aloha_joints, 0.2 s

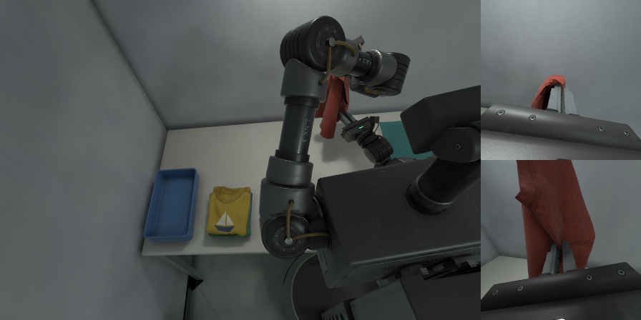R joints 36 27 -85 116 65 -36 -166, 570 -88 249, 96 28 0, 28 -96 0, 8. L joints 133 -14 -115 104 -73 -38 25, 604 -76 503, 95 -15 -26, -15 -99 0, 4. Torso joints 799. Base. Camera -120 300 1074, 56 4 -83, -13 -98 -14
[2.317, -0.246, -2.008, 1.809, -1.273, -0.662, 0.431, 0.03, 0.629, 0.474, -1.490, 2.027, 1.130, -0.622, -2.898, 0.08, 0.799, 0.000, 0.000, 0.000]

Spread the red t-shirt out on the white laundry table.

[2.317, -0.247, -2.008, 1.809, -1.275, -0.662, 0.433, 0.05, 0.628, 0.470, -1.489, 2.029, 1.132, -0.624, -2.904, 0.00, 0.799, 0.000, 0.000, 0.000]
